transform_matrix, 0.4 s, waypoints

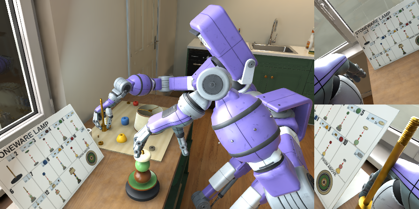R 583 -314 130, 4 30 -95, 99 -13 0, 18, tips 15 29 124, 24 61 126, 6 62 125, -10 43 56. L 493 230 362, 0 0 -100, -91 42 0, 96, tips 15 12 123, 21 -106 124, 4 -106 125, -13 -107 122. Base. Camera 675 669 722, -31 -84 -44, -94 34 3
right matrix: 0.127 0.991 0.043 0.583 0.944 -0.134 0.302 -0.314 0.305 0.002 -0.952 0.130; gripper: 0.018; thumb: 0.015 0.029 0.124; index: 0.024 0.061 0.126; middle: 0.006 0.062 0.125; ring: -0.010 0.043 0.056
left matrix: -0.420 -0.908 0.001 0.493 -0.908 0.420 -0.001 0.230 0.000 -0.001 -1.000 0.362; gripper: 0.096; thumb: 0.015 0.012 0.123; index: 0.021 -0.106 0.124; middle: 0.004 -0.106 0.125; ring: -0.013 -0.107 0.122
base: 0.000 0.000 0.000

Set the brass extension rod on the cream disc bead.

right matrix: -0.302 0.948 -0.100 0.564 0.902 0.318 0.291 -0.234 0.308 -0.002 -0.951 0.154; gripper: 0.003; thumb: 0.018 0.047 0.118; index: 0.022 0.051 0.122; middle: 0.006 0.055 0.122; ring: -0.010 0.042 0.056
left matrix: -0.420 -0.908 0.001 0.493 -0.908 0.420 -0.001 0.230 0.001 -0.001 -1.000 0.362
